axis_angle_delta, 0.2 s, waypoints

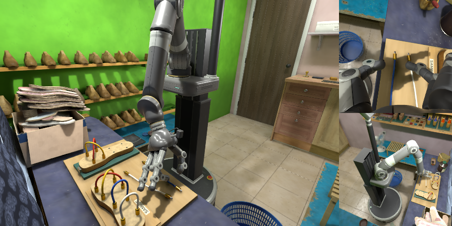R 481 385 58, 8 57 -82, 99 4 13, 49, tips 0 -37 159, 30 125 157, 0 35 161, -30 125 156. Base. Camera 861 732 498, -66 -66 -36, -71 70 3

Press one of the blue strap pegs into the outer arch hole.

position: 0.2 0.3 -1.5; rotation: 0.83 -0.26 0.49 3.1; gripper: 4.0; thumb: 0.0 0.5 -0.1; index: 0.0 0.0 0.0; middle: 0.0 -0.5 -0.1; ring: 0.0 -0.1 0.1
base: 0.0 0.0 0.0
